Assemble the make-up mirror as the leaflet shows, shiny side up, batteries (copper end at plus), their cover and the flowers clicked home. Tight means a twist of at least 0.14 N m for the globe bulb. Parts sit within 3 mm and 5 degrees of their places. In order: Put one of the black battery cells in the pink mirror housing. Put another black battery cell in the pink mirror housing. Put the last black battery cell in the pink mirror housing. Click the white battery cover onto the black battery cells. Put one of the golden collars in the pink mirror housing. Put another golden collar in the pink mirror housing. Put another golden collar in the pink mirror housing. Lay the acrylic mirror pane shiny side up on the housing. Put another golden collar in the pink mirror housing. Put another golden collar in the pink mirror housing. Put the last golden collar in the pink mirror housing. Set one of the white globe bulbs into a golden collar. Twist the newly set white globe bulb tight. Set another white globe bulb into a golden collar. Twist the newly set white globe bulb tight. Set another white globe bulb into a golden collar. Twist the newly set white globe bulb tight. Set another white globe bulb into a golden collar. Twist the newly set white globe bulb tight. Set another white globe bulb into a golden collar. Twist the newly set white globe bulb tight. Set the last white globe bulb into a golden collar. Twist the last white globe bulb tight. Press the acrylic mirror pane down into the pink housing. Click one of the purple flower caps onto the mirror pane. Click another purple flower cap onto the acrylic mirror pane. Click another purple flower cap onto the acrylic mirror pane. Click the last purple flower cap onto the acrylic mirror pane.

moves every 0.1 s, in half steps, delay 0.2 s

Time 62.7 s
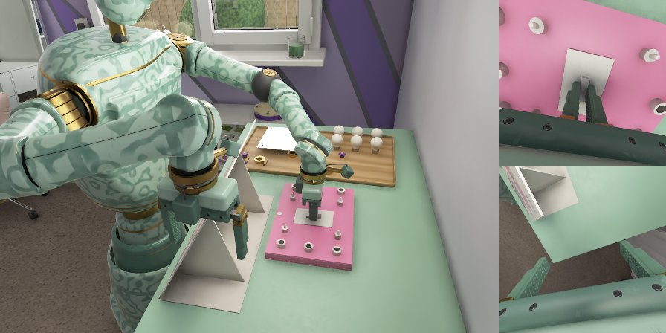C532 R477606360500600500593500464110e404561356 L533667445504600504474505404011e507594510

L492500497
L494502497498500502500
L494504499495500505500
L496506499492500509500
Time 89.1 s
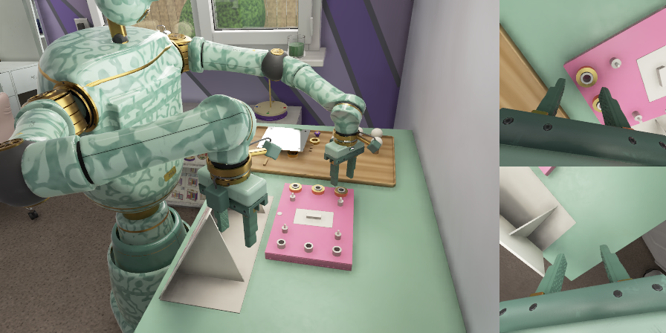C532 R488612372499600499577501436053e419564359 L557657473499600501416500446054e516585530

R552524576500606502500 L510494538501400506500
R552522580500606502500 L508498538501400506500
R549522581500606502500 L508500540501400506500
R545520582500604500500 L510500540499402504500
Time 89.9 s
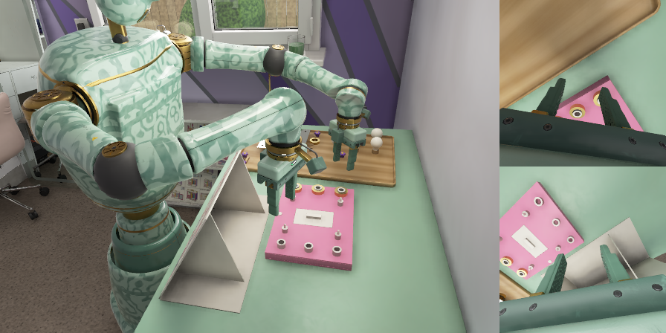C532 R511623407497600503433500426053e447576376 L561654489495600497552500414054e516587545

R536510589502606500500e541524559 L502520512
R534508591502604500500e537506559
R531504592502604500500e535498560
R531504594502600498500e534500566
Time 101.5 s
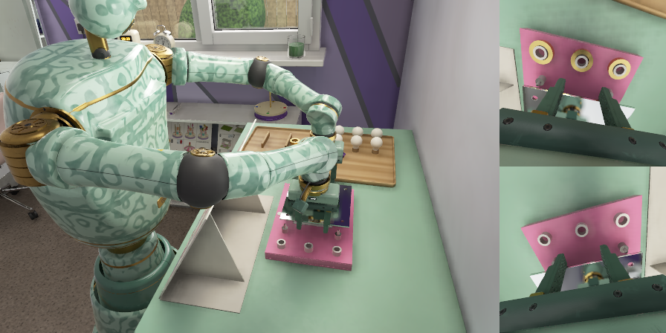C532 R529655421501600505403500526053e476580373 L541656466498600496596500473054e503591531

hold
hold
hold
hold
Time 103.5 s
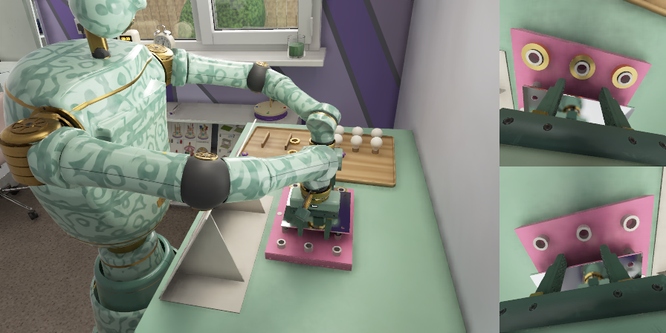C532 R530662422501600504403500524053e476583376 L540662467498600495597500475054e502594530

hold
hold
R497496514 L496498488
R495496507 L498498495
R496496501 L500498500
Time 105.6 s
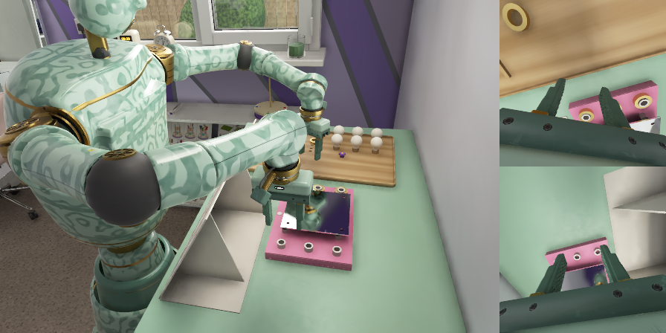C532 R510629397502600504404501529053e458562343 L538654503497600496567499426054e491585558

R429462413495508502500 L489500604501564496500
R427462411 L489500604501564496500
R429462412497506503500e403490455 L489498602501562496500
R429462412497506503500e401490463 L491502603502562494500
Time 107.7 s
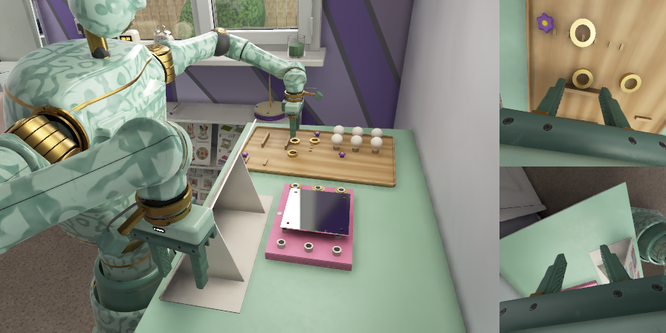C532 R469606345500600499408500539053e403562318 L532662560499600500468500405054e469577579

hold
hold
L500502500
L500514500
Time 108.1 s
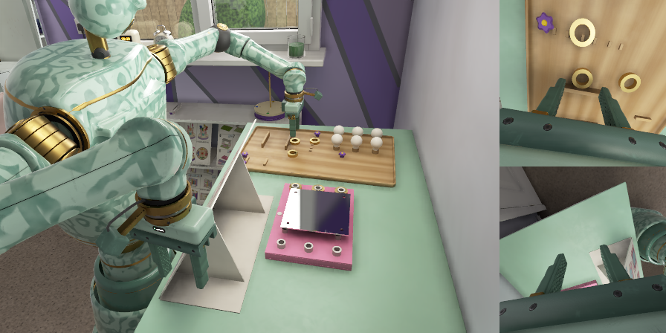C532 R469606345500600499408500539053e403562318 L532662560499600499468499405054e470574579

L498528499503500499500
L498538499e508518494
L500540500
L500532500
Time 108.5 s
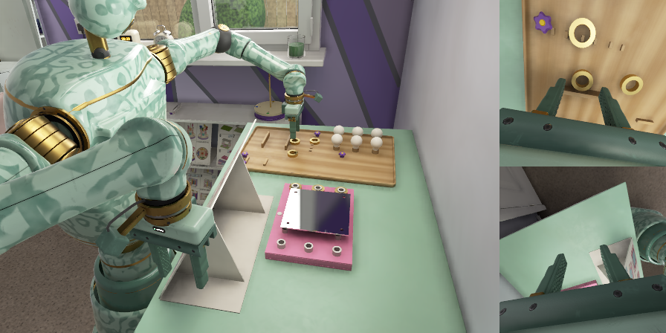C532 R469606345500600499408500539053e403562318 L532665560499600500467500405054e471575578

L500522500
hold
L500502500
hold
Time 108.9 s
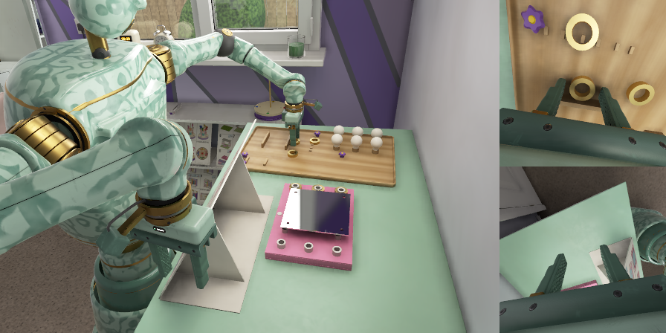C532 R469606345500600499408500539053e403562318 L532672560499600500467500405054e473578577

L500500500500500500460
L498500499500500500460
L498498499500500500461
hold
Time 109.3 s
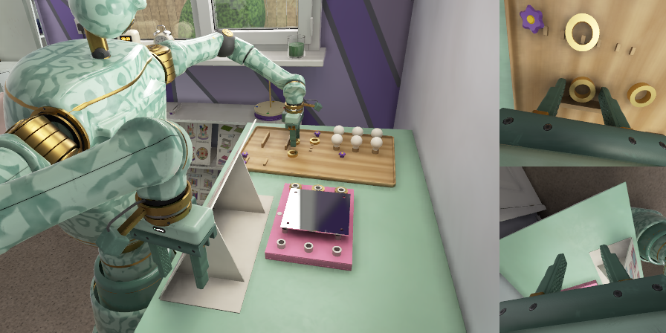C532 R469606345500600499408500539053e403562318 L532672560500600500467500405039e473578577

hold
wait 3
L500476500
L498448495
L495424477500502500500
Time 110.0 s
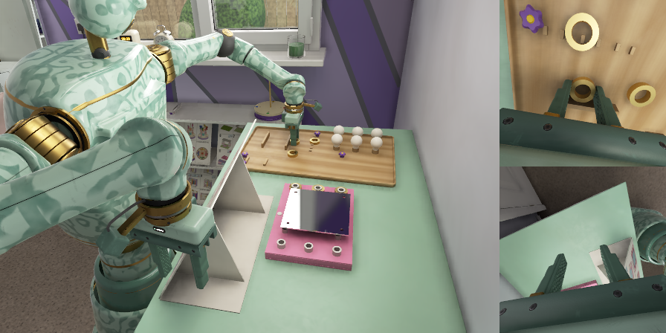C532 R469606345500600499408500539053e403562318 L532672560500600500467500405035e473578577

L491418454500506500500
L486434425499510502500
L481458402499514502500
L482478390500518500500
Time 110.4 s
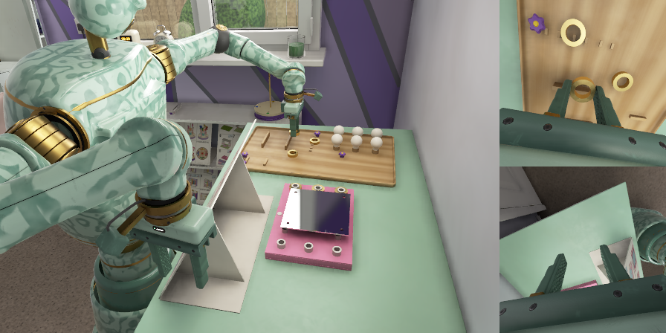C532 R469606345500600499408500539053e403562318 L531659555500600500466501406035e469575579

L481492385500520500500e542486470
L479498385499522502500e549486462
L479498385499522502500e554488455
L479500385498522499500e557492448
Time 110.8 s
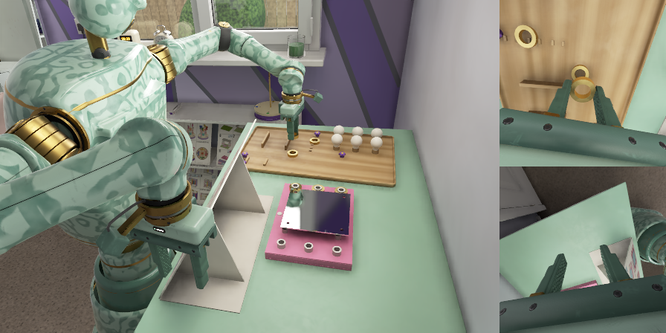C532 R469606345500600499408500539053e403562318 L528653533500600501455501411035e474572576

L479500385498520499500e556496443
L481498385497520501500
L480498387499520502500
L479500385500522500500
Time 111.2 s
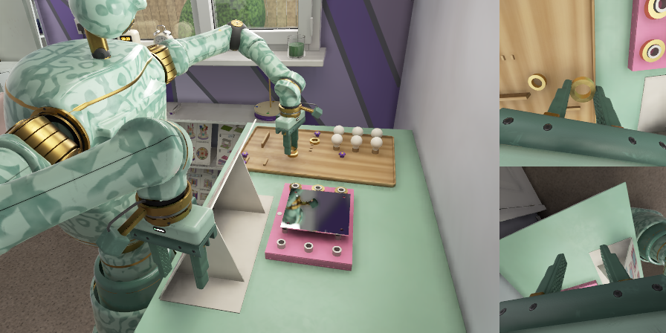C532 R469606345499600499408500539053e403562318 L524653509500600501441501419035e486570565

L479500385498522499500
L480500387498520499500
L480498387498520499500
L481498385498520499500
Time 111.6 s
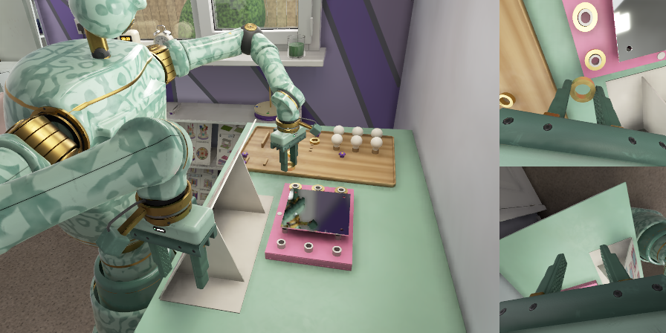C532 R469606345500600499408500539053e403562318 L519653485500600501429501429035e497570549

L481498385498520499500
L479498385500522500500
L480498387500522500500
L480500387498520499500
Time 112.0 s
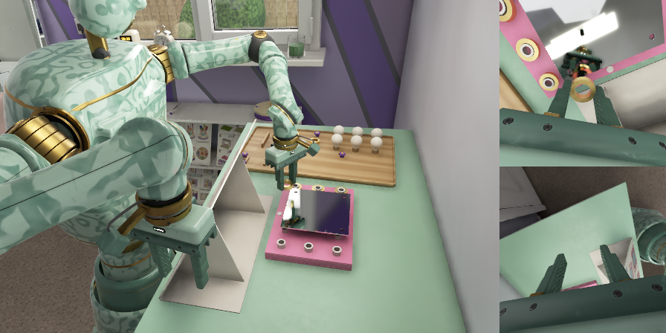C532 R469606345500600499408500539053e403562318 L516653461500600500420500440035e505572528

L480502387498516499500
L482508390498512499500
L483516397498508499500
L489526424498504499500
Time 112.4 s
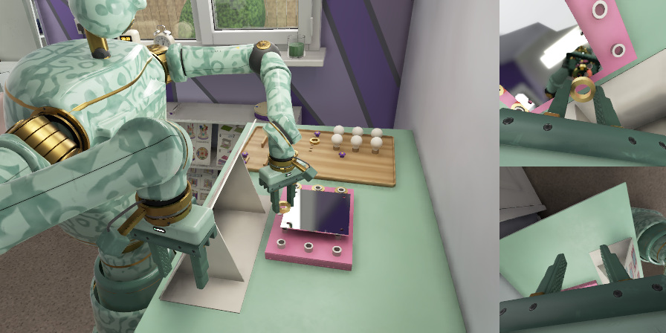C532 R469606345500600499408500539053e403562318 L512653440500600501413500451035e506574505

L494530456498502499500
L500520483
hold
hold
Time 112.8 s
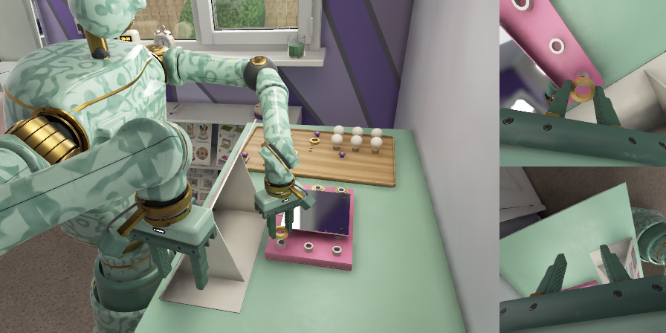C532 R469606345500600499408500539053e403562318 L509658420500600500410500456035e503579489

hold
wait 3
L502500501
hold
hold
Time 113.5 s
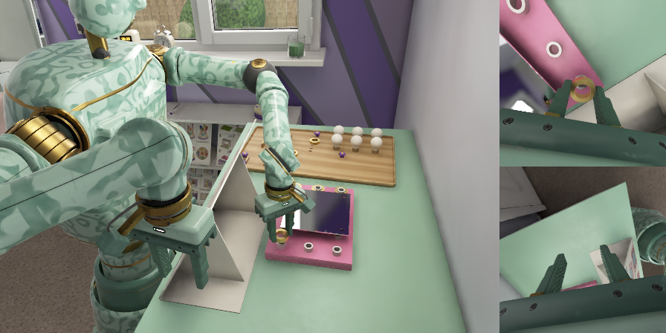C532 R469606345500600499408500539053e403562318 L509659419500600500410500456035e502580488

hold
L499512502514500507500
L501524503527500514500
L502524501525500513500
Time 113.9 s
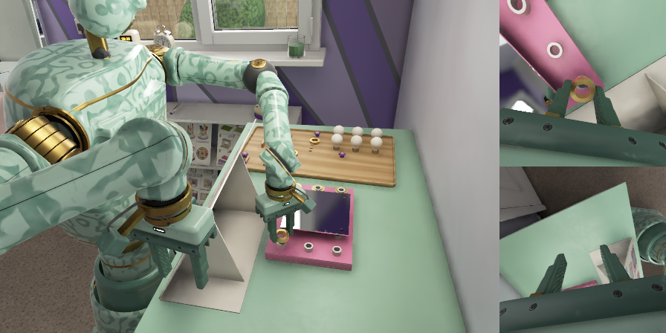C532 R469606345500600499408500539053e403562318 L509659420500600501410500456035e502580488

L500516500516500508500
L497508503
L496502505
L499504504495500496500
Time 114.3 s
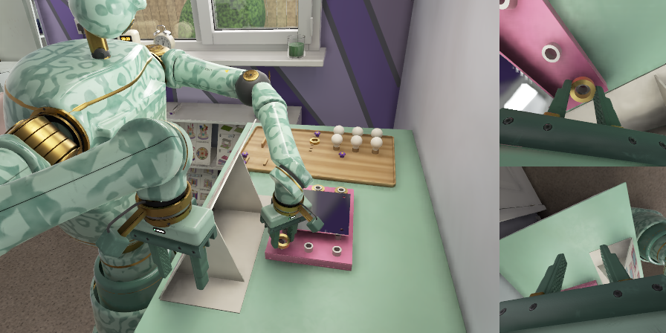C532 R469606345500600499408500539053e403562318 L509664420491598517410500456035e497583477

L501506503489500494500
L499510502484500492500
L500512500479500488500
L500512500482500491500
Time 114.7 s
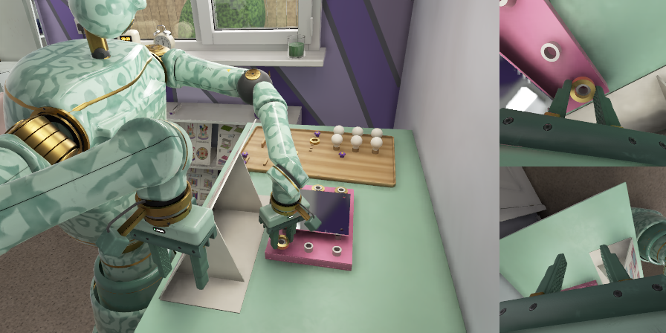C532 R469606345500600500408500539053e403562318 L509665420494599513410500456035e499583479

L500510500487500495500
L500506500
L500506500
hold
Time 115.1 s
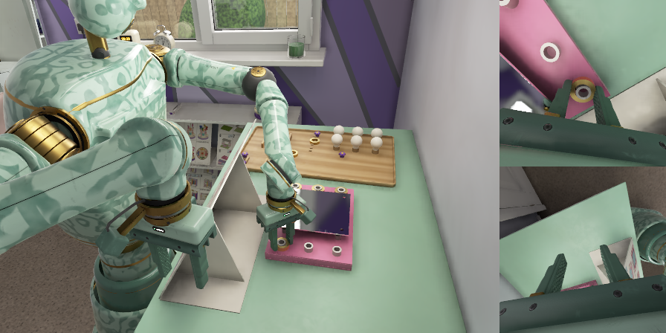C532 R469606345500600499408500539053e403562318 L509667420500600500410500456035e501584487

L500506500500500500500
hold
hold
L499504502
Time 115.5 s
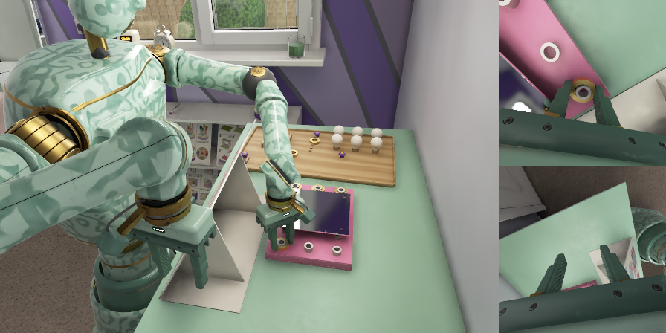C532 R469606345500600499408500539053e403562318 L509667420500600500410500456035e502584487

L499500502
hold
L500500500502500501513
hold
hold
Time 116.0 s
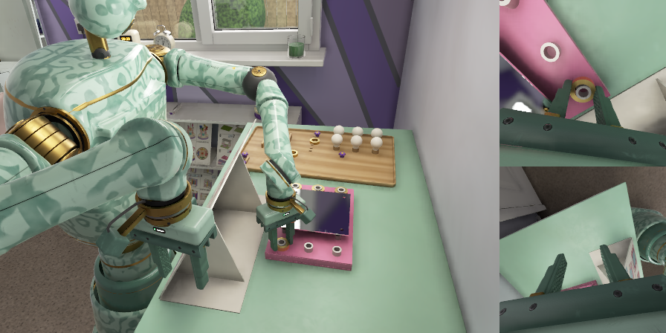C532 R469606345500600499408500539053e403562318 L509667420500600500410500456035e502584488

hold
L499494502
L499474502
L504452508
L515444531
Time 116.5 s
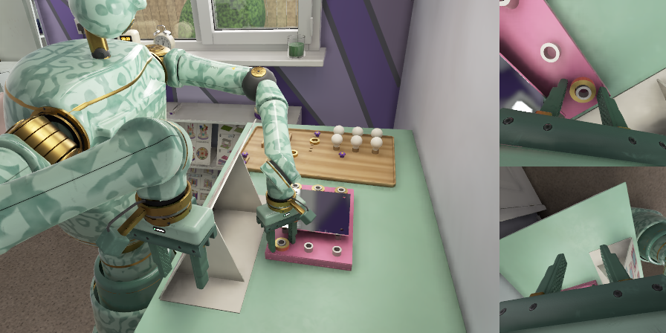C532 R469606345500600499408500539053e403562318 L509667420500600500410500456048e502584487

L528446559500502500505
L543462583500504500500
L553478597500506500500
L555492602500506500500
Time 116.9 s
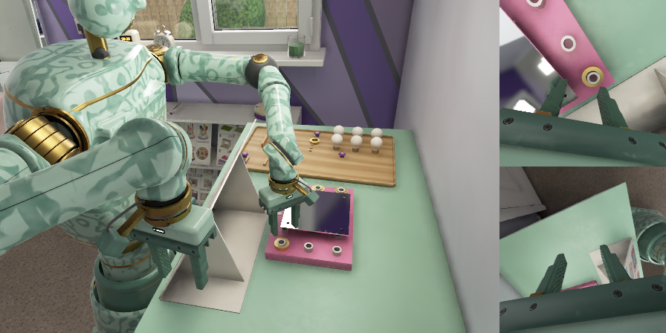C532 R469606345500600500408500539053e403562318 L512657426501600500410501457053e504577495

L555496604500506500500
L555500604500508500500
L553500603500508500500
L550500605500508500500
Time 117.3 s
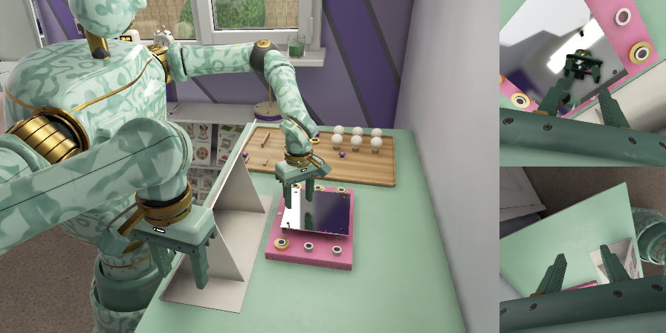C532 R469606345500600500408500539053e403562318 L524654447500600500408500460053e506573514

L548498606501506498500
L544498609503506499500
L539500611502508501500e479486567
L535500612500508500500
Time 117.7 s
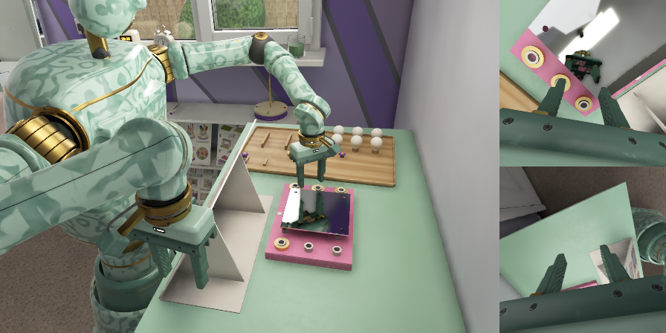C532 R469606345500600500408500539053e403562318 L535654469500600499406500466053e504572531

L532498613501506498500
L528500614501506498500
L523500614501508498500
L519500615502508501500
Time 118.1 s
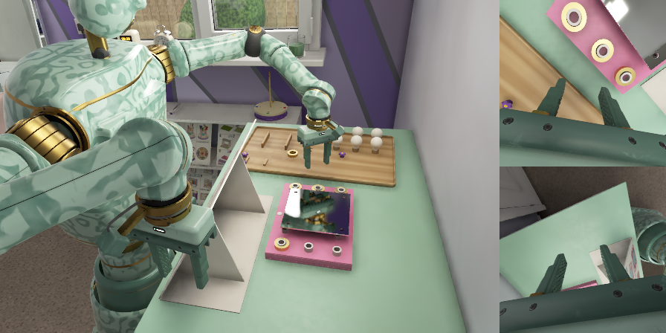C532 R469606345500600500408500539053e403562318 L542654493500600500404500471053e499570545

L517498614502506501500
L515498615501506498500
L509500618501506498500
L509502618501506498500
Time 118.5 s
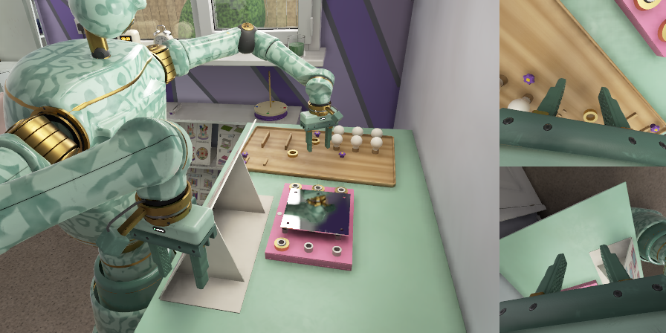C532 R469606345500600500408500539053e403562318 L547654517500600500403500476053e493571557

L510504616500506500500
L509514613502506501500
L508524604
L506534574
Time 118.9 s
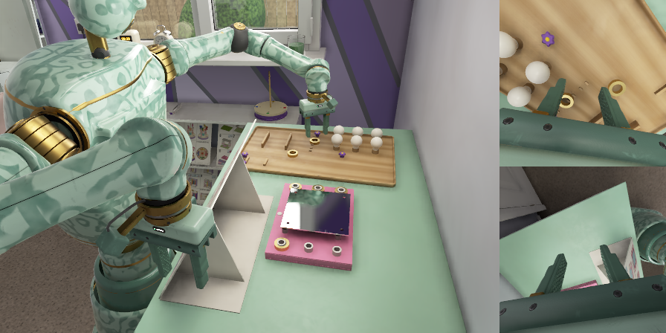C532 R469606345500600500408500539053e403562318 L549654541500600499402500481053e486572566

L504536542501500498500
L502524518
hold
hold
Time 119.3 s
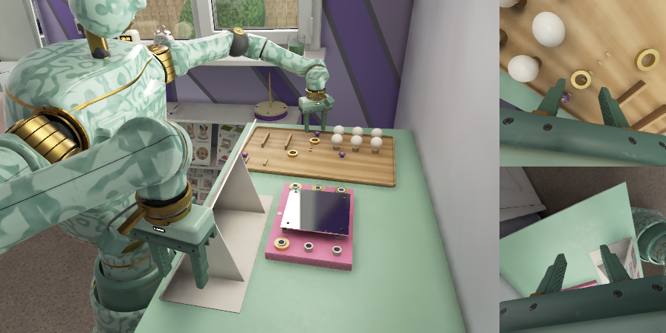C532 R469606345500600499408500539053e403562318 L551661558500600500402500482053e484576567

hold
hold
hold
L499498497
hold
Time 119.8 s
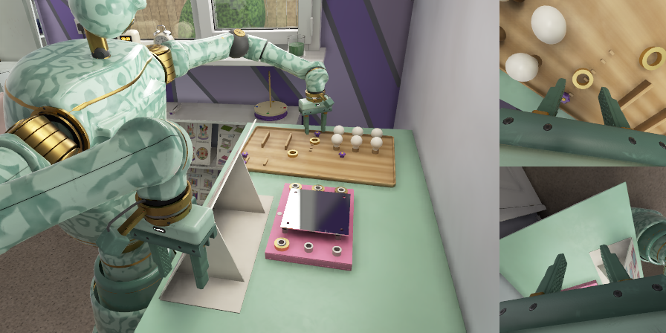C532 R469606345500600499408500539053e403562318 L551662558500600500402500482053e484577567

hold
hold
L500516500
L500530500
L500540500
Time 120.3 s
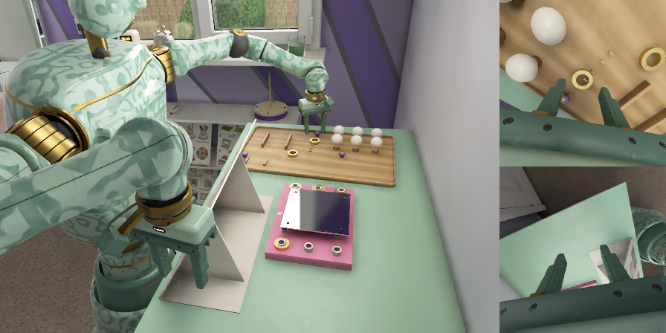C532 R469606345500600499408500539053e403562318 L551662558500600500402500482053e484577567

L500538500
L499532502
L498522499
L498510499
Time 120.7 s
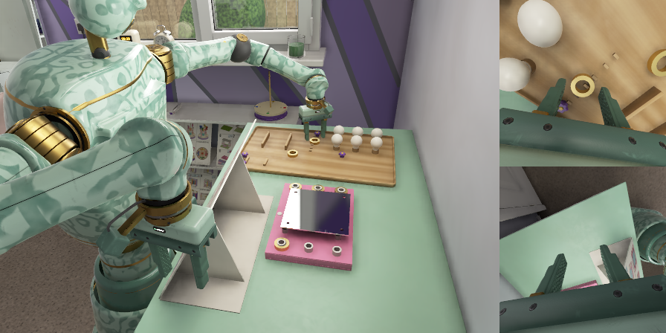C532 R469606345500600499408500539053e403562318 L551669558500600500402500482053e486581565

hold
hold
L500498500500500500460
L500498500500500500460
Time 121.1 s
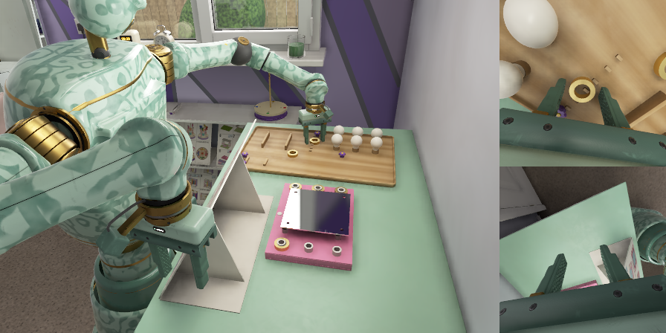C532 R469606345500600499408500539053e403562318 L551672558500600500402500482053e487582564

L500500500500500500460
L500500500500500500490
L498500499500500500490
L498500499500500500490
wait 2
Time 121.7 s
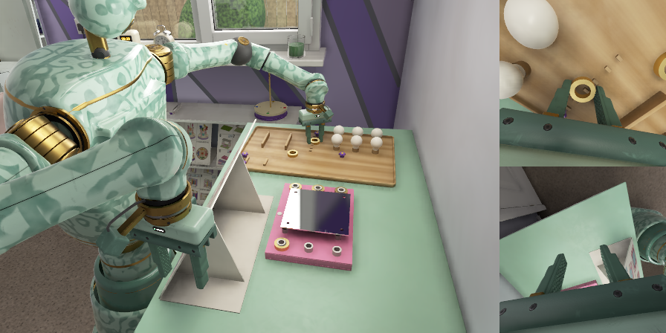C532 R469606345500600499408500539053e403562318 L551672558500600500402500482037e487582564

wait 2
L500476500
L499452496e494468511
L496430482
L490422463
L486432436
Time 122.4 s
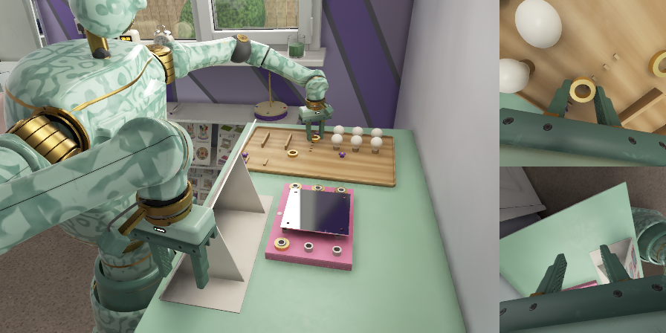C532 R469606345500600499408500539053e403562318 L551667558500600500402500482037e486579565

L484454414
L483476399
L480488393
L479496391
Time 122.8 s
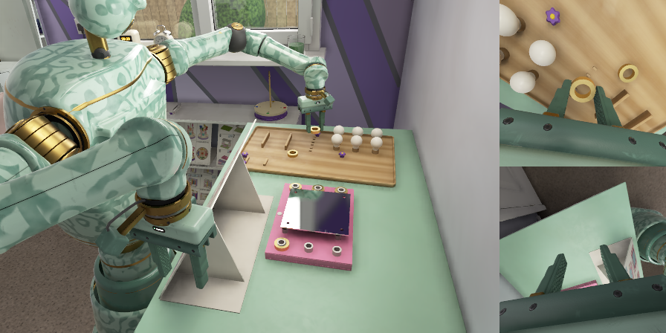C532 R469606345500600499408500539053e403562318 L548654545501600500402501482037e484572567

L481498392497500501500
L481500392
L478500393e533494454
L479498391e536490445
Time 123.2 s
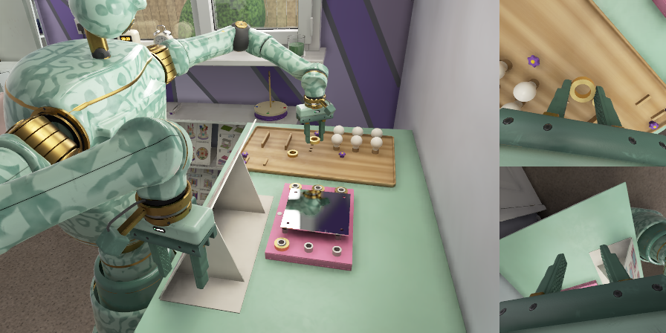C532 R469606345500600499408500539053e403562318 L545653523501600500402501482037e489570562

L480496389e536494440
L479498391499502502500
L480500393
L480500393
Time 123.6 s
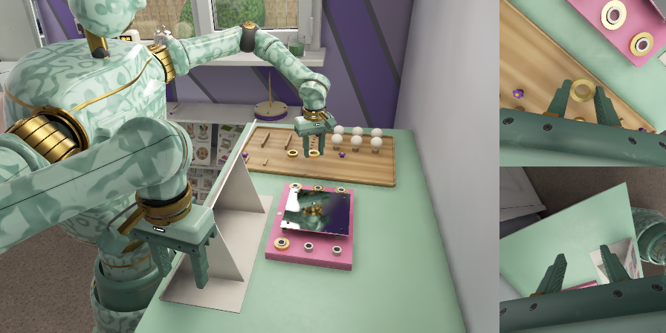C532 R469606345500600499408500539053e403562318 L540653500501600500402501482037e496569551

L481498392
L480498393500500500500
L479500391
L478500393
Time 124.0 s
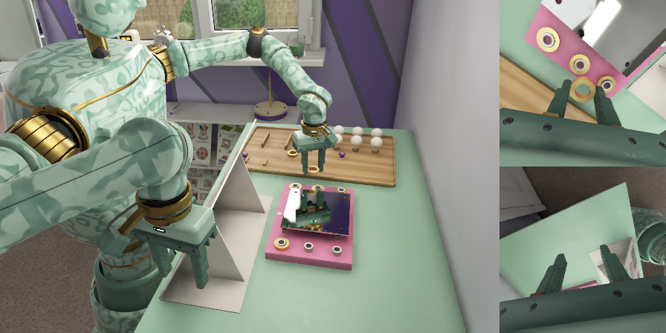C532 R469606345500600499408500539053e403562318 L537653477500600500401500483037e503570536

L480498393
L481498392
L478498393
L478500393
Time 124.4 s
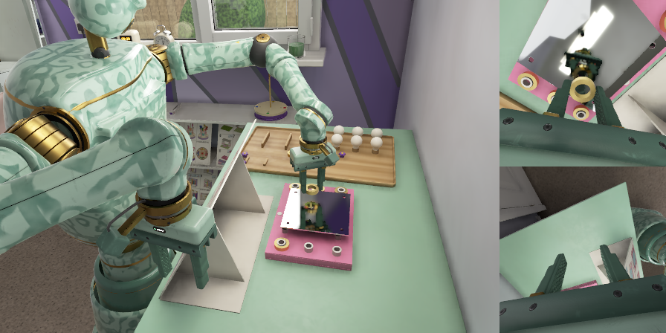C532 R469606345500600499408500539053e403562318 L532653454500600501402500483037e506572517

L480504393
L481512396500500500500
L483518403
L488528432
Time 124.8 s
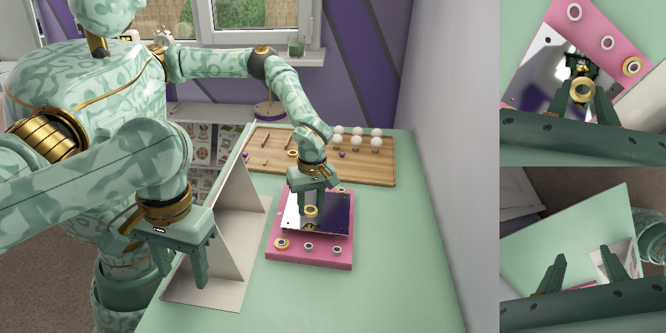C532 R469606345500600499408500539053e403562318 L528653431500600501402500483037e505575496

L494530462498500499500
L498520487
R499498502 L501508498
hold
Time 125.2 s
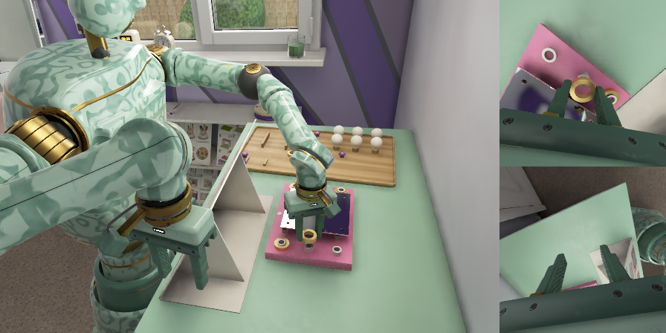C532 R469606345500600499408500539053e403562318 L525658416500600501402500483037e499581480

hold
L501508504484500497500
L502516507470500494500
L502518507472498494500
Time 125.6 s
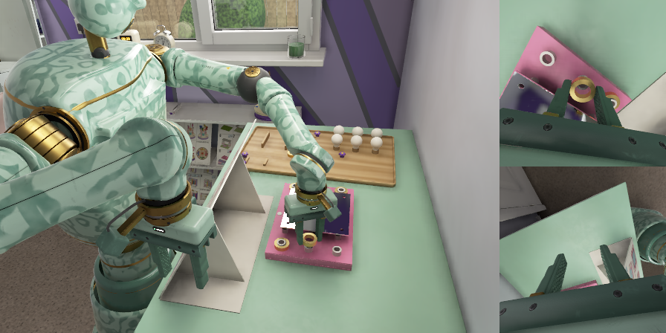C532 R469606345500600499408500539053e403562318 L525660415500600500402500483037e498582479

L499514504482498498500
L499508497490500499500
L499504496
L501506498504500499500
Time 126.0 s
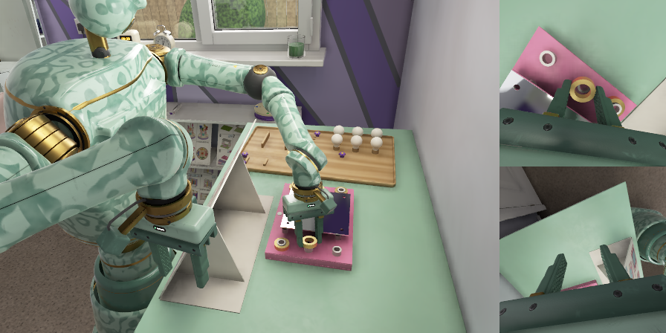C532 R469606345500600499408500539053e403562318 L526663416503599484402500482037e503585491

L501510498512500502500
L501518498520500503500
L498524499524500504500
L498528499522500504500
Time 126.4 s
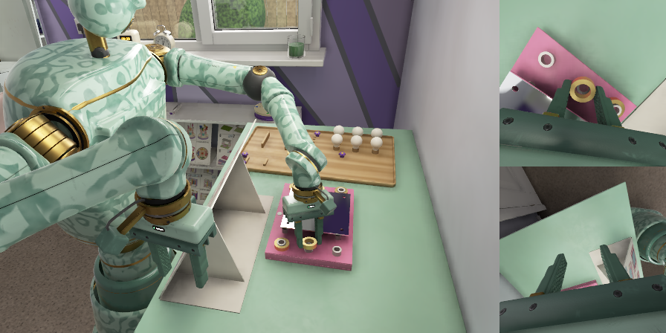C532 R469606345500600499408500539053e403561318 L525663416502599485402500482037e502585489

L498530499514500503500
L500524500508500501490
L499522502504500499490
L499522502503500499490
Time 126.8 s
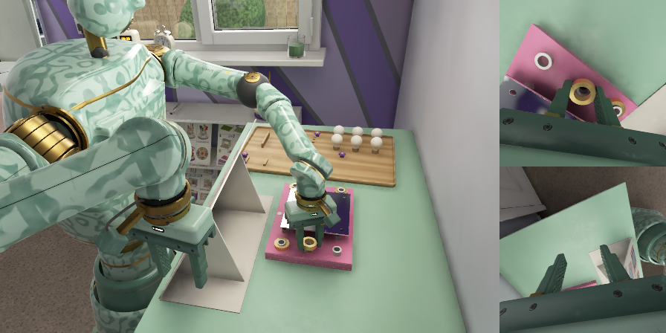C532 R469606345500600499408500539053e403561318 L526665416500600498402500482035e498585479

hold
hold
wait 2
L500510500
L500500500
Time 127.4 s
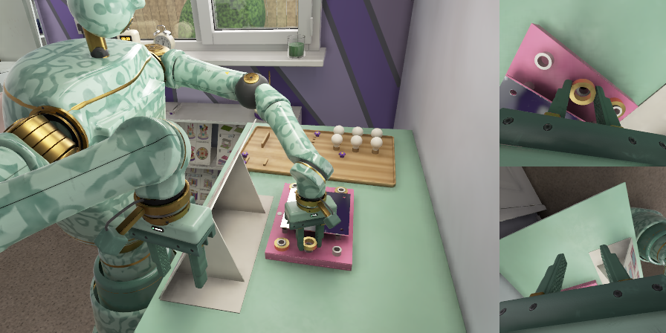C532 R469606345500600499408500539053e403562318 L526665416500600500402500482035e498585478

L498498499
L498496499500500500500
L496496499
hold
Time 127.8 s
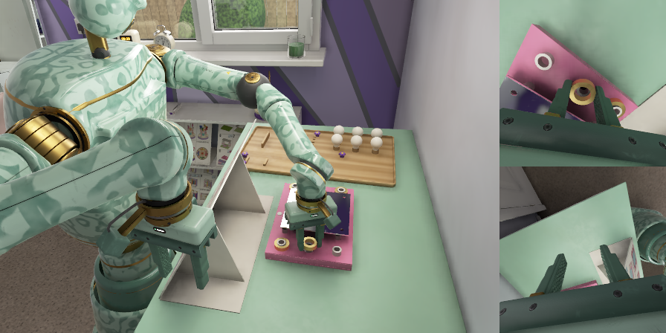C532 R469606345500600500408500539053e403562318 L526665416500600500402500483035e498585478

hold
hold
L498498499
hold
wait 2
